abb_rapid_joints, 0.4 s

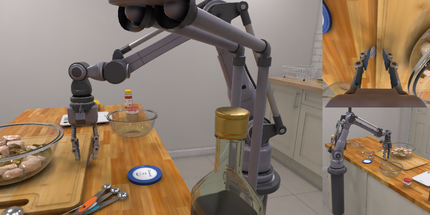R joints -30 22 118 0 89 75, 409 241 46, 0 1 -100, 71 71 1, 36. Camera -135 676 352, 53 -81 -25, -84 -54 0
MoveAbsJ [-30.3,22.3,118.1,0.5,89.4,75.2], vmax, fine, tool0;
g_MoveTo 36.4;

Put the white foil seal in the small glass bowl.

g_MoveTo 2.6;
